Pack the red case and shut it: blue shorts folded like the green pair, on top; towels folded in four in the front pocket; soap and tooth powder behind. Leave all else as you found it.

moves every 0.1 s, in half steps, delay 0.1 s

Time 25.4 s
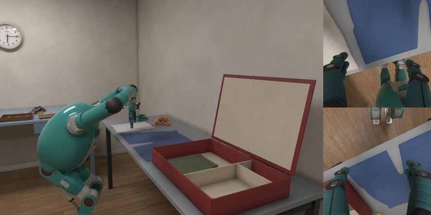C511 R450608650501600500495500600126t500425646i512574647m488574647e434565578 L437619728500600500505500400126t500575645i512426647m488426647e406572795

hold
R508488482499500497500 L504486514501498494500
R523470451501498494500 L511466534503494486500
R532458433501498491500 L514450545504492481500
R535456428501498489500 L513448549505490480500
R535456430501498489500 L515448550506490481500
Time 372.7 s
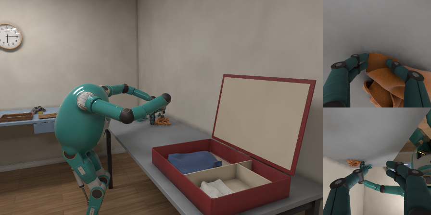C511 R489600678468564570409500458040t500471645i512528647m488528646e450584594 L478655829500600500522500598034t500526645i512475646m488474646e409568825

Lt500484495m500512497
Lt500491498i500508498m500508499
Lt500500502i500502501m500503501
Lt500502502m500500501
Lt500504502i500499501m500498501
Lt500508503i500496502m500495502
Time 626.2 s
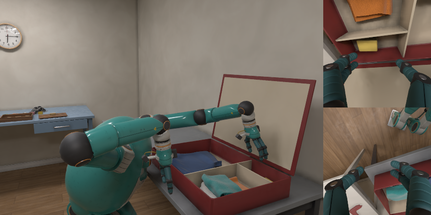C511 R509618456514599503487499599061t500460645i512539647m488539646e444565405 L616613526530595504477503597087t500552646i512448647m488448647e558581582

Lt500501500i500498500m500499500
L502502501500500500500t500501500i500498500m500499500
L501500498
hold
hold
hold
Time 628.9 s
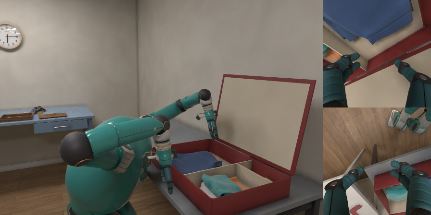C511 R509618456514599503487499599061t500460645i512539647m488539646e444564405 L578608586530595491532498595077t500547646i512454647m488454646e529578654

L472500585497522498500t500499500i500501500m500501500
L472500585495522497500t500497500i500504500m500504500
L470500584496522495500t500499500i500501500m500500501
L472500585498522496500t500501500m500499500e387478528
L473500584498522496500t500501500m500499500
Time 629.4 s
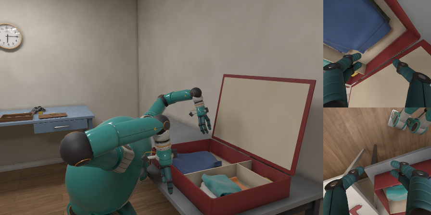C511 R508618456514599503487499599061t500460645i512539647m488539646e444565405 L570608609530594482550500586072t500545646i512456647m488456647e498572667

L472498585495522497500t500499500m500501500
L471500587497522498500t500499500i500501500m500501500
L472500585498522496500t500495500i500504500m500503500
L477502581496522495500t500499500i500501500m500501500
L500510576493518492500e468512503
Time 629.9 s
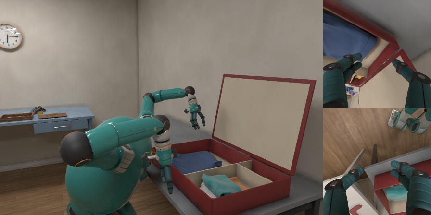C511 R509618456514599503487499599061t500460645i512539647m488539646e444565405 L563608631529592472567502574068t500543646i512458647m488457647e476570668

L526520568491516488500e497518505
L539524564489514487500i500499500
L540524562489514487500
L540524562489514487500
L540524562489512487500
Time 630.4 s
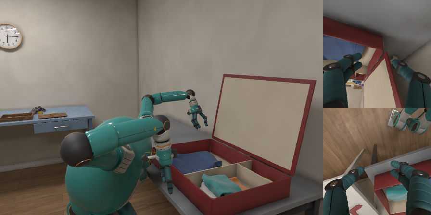C511 R508618456514599503487499599061t500460645i512539647m488539646e444565405 L572614649533584458577501564070t500544646i512457647m488457647e479574670

L540524562489512487500
L542524559489512487500
L554526535489508487500
L563530511490504490500
L567532499489500491500
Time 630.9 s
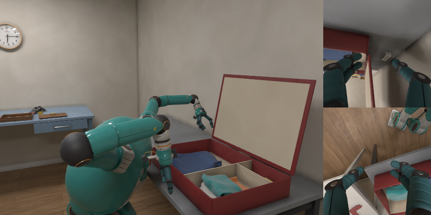C511 R509618456514599503487499599061t500460645i512539647m488539646e444565405 L586621660538575446582500557070t500544646i512457646m488457647e492577669

L567532499489500491500
L569532500489500491500
L570532499489500491500
L568532498489500491500
L566532494489500491500
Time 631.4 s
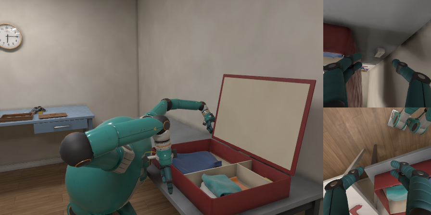C511 R509618456514599503487499599061t500460645i512539647m488539646e444565405 L605629659542566438583501557070t500544646i512457646m488457647e512581664

L558532475494500494500
L548532456
L542530446e530504485
L542532443e531504483
L544532442e533506479
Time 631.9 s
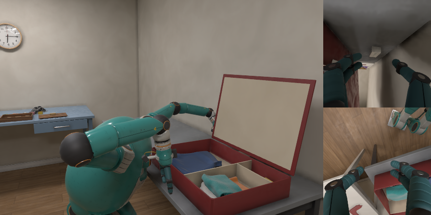C511 R508618456514599503487499599061t500460645i512539647m488539646e444565405 L618638648544563436583500556070t500544646i512457646m488457647e524585659

L541530448e534512480
L525518468
L508506491
hold
hold
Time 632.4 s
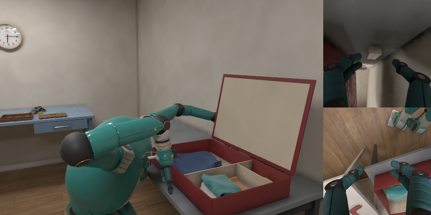C511 R508618456514599503487499599061t500460645i512539647m488539646e444565405 L623642640544563436583500556070t500544646i512457646m488457647e529587656

hold
hold
hold
L499500502
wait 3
L509510484
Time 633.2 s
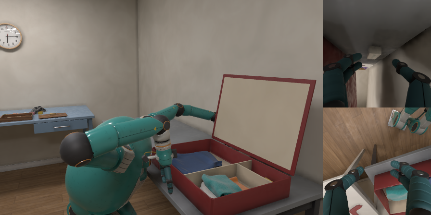C511 R509618456514599503487499599061t500460645i512539647m488539646e444565405 L623642641544563436583500556070t500544646i512457646m488457647e529587656

L519520467
L524524458
L525522461
L524522463
L522522462t500499500i500501500
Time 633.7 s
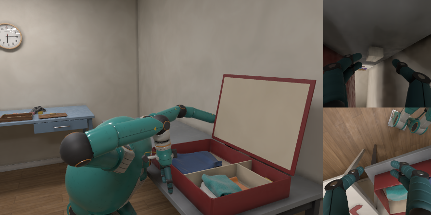C511 R509618456514599503487499599061t500460645i512539647m488539646e444565405 L629648631544563436583500556070t500544646i512457646m488457647e533589652

L517520470t500496500i500503500m500503500
L512516479t500498500i500502500
L509512484t500493500i500505500m500506500
L510512483t500499500i500502500m500502500
L510512483t500495500i500504500m500504500
